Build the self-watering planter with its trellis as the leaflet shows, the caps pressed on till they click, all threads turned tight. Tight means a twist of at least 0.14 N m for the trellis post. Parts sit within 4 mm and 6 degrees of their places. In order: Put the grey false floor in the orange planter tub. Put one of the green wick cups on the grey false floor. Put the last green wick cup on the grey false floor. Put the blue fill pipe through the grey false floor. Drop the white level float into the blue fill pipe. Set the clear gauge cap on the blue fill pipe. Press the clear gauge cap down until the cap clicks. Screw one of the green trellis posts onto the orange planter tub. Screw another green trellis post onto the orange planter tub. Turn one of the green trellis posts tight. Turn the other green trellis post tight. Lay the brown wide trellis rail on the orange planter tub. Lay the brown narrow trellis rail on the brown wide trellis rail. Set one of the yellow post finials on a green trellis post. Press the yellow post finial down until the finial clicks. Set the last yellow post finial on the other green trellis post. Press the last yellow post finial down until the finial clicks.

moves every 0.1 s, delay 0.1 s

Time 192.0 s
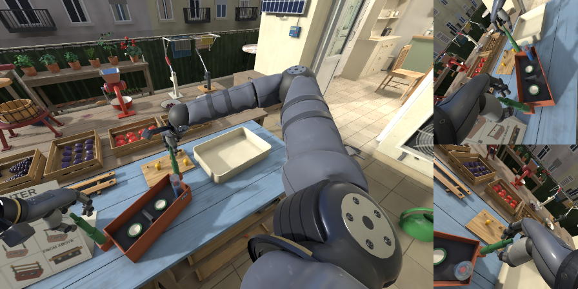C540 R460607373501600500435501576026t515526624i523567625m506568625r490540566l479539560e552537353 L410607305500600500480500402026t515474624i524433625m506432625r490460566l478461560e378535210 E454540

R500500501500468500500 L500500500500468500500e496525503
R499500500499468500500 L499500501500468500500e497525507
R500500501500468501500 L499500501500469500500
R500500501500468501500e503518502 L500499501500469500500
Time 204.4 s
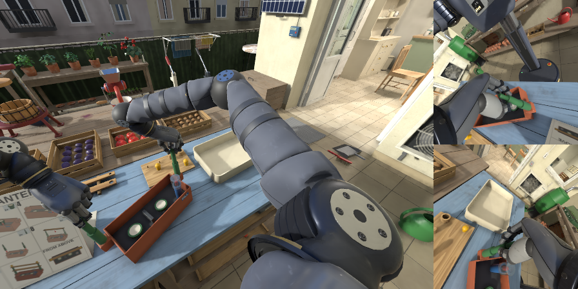C540 R459608373500600501595499532008t516532625i523553624m506558626r490543556l478542551e511538351 L410607306501600500411501546006t514465624i524438626m506448624r490457556l478458551e389554241 E454540

R500500501500529500500t501511497i500497499m499492496e485502494 L500500500499527500500t501493498i499508497
R499499500500516501500t500504499i500499500m500497499 L500500500499515500500t499498499i500504499m500499500
Rt500499500i500501500m500501500 Lt498500500i500499500
Rt500498500i500502500m500502500 Lt498502500i500498500m500498500
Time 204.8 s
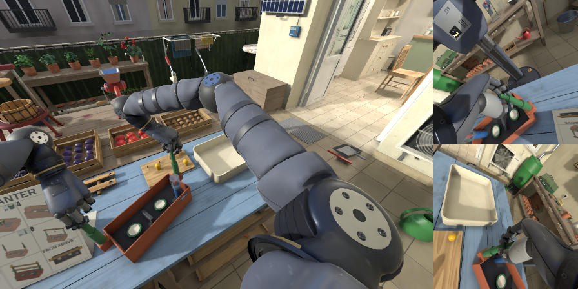C540 R459608373500600500600500496010t516532625i524553625m506559626r490543556l478542551e504539348 L410607306501600499432501574008t515466624i524438626m506448624r490457556l478458551e396553250 E454540

R500500500t500497500i500503500m500503500 Lt499503500i500497500m500496500
Rt500496500i500504500m500503500 Lt500504500i500496500m500495500
Rt500495500i500511500m500508499r500498503l500500502 Lt501507500i500494500m500486501r500501502l500501503
Rt500497500m500506499r500498506l500499504 Li499498499m500485501r500502506
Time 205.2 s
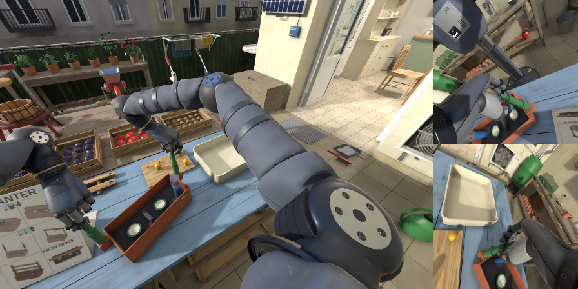C540 R459608373500600500600500496017t516528625i523557625m506563626r490542556l478542551e504539348 L410607306500600499432501573015t513469624i524433626m506443624r490457556l478459551e396553250 E454540

Ri500507501r500499505l501498506 Lm500491501r500501505l501502506
Ri500503501r500500503l501499503 Lm500498501
R500500500500499500500t499502500i500501500m500498500r500500502l500500502 Lt501499500i500502500m500502500r500500502l500500503
R500500500500492500500r500500502l500500502 L500500500500493500500r500500502l500500502
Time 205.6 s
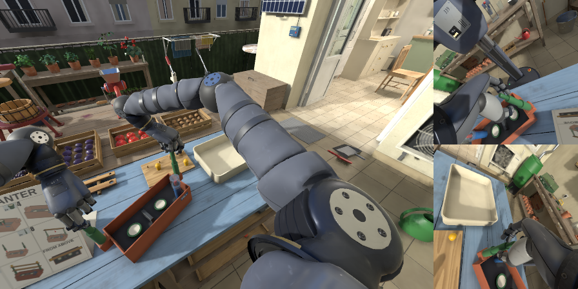C540 R459608373500600500600500496027t516526625i524567626m506568625r490541562l478540556e504539348 L410607306500600499432501573026t514474624i523432625m506432625r490459561l479461557e396553250 E454540

R500500500500484500500r500500502e504491500 L500500499500483500500r500500502
R500499499500474500500r500500502 L500500499501473500500r500500502
R500499499500466500500r500500502l501500501 L500500499501466500500r500500502l501500501
R501500499500469500500e510494504 L499499498500469500500e483499475
